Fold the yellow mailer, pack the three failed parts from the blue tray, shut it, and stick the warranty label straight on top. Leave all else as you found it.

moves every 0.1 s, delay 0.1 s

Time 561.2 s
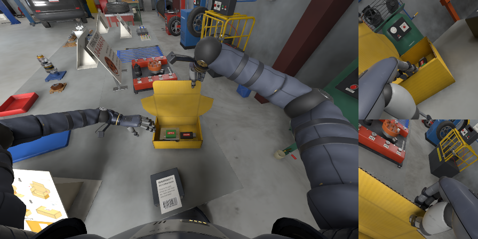C549 R515577371500599513500487599006t515536624i521557625m504555625r487554622l473557609e587557311 L452636344544590500410544500096t515509624i521396625m504395625r487396622l472398603e379563289 E500549

Rt500504500i500495500m500496500 Lm500507501
Rt501507498i500497499m500499499r501497499l500496500 Li500506502
Rt503523490i499489495m500495497r501495498 Li500506502
Rt506537479i499482490m501490494r501493497
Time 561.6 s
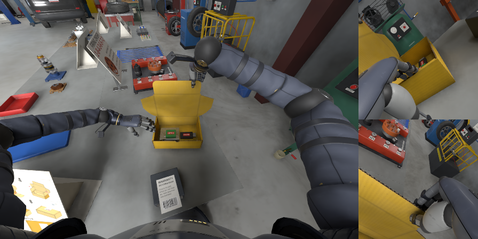C549 R515577371500599513500487599000t515538624i521553625m504553625r487552622l472552609e587557311 L452636344544590500410544500096t515509624i521396625m504396625r487396622l472398603e379563289 E500549

Rt506540475i499479488m501488493r501492496 Li500506502
Rt506539476i499478488m501487493
Rr502491496l500499500
hold
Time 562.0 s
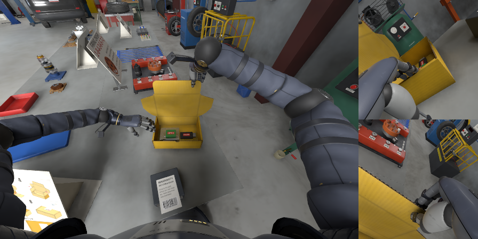C549 R515577371500599513500487599000t515540623i520552624m508552625r487552622l472551609e587557311 L452636344544590500410544500096t515509624i521397625m504396625r487396622l472398603e379563289 E500549

Ri498479489
hold
Li501506502m501506502
hold
R498500501m497486492
R498500502
Lm500506501
